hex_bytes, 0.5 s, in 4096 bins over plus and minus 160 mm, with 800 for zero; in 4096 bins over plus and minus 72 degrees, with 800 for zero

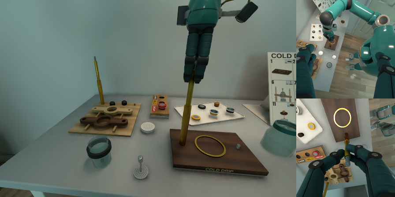R 103 65 276, 0 100 1, -30 1 -95, 1, tips 0 -9 145, 12 8 146, -12 9 146. L -125 -329 164, 69 72 -6, 9 -17 -98, 126, tips 0 75 145, 12 -74 147, -12 -74 147. Base. Head -9 24. Camera 1053, 0 41 91, 100 0 0

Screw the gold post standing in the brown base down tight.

81A8128018057F5E84FF78008108008008008008007ED803800800800800800800000800800800800800800800800800800800800800800
